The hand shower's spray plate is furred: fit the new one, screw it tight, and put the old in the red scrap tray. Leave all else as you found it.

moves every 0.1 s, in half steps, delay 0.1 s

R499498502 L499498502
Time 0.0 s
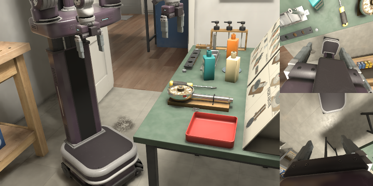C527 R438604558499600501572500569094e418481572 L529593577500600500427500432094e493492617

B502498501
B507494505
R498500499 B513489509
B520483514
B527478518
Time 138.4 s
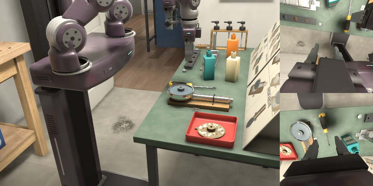C527 R542610541499600500522500597055e493514511 L528586580500600500460500409050e480481567

done
